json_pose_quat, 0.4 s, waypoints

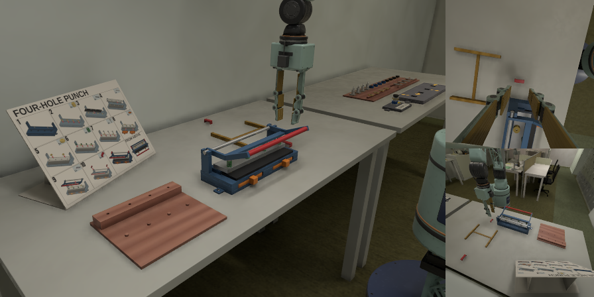R 222 -556 121, 3 0 -100, -4 100 0, 52. Base. Camera 1210 103 486, -66 -65 -39, -70 71 0
{"arm": {"position": [0.222, -0.556, 0.121], "rotation": [0.013, -0.018, 1.000, 0.002], "gripper": 0.052}, "base": [0.000, 0.000, 0.000]}

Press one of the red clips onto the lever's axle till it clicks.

{"arm": {"position": [0.197, -0.561, 0.058], "rotation": [-0.001, -0.025, 1.000, 0.000]}}
